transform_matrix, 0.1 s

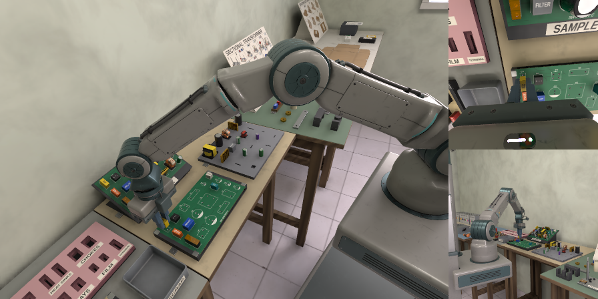R 522 467 853, 0 0 -100, 21 -98 0, 11. Base. Camera 99 608 1398, 57 -53 -63, -73 -68 -9
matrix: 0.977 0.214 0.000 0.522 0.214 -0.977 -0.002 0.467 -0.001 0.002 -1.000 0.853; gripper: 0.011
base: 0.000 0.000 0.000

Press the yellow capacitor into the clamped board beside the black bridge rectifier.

matrix: 0.977 0.214 0.000 0.522 0.214 -0.977 -0.002 0.467 0.000 0.002 -1.000 0.852; gripper: 0.000
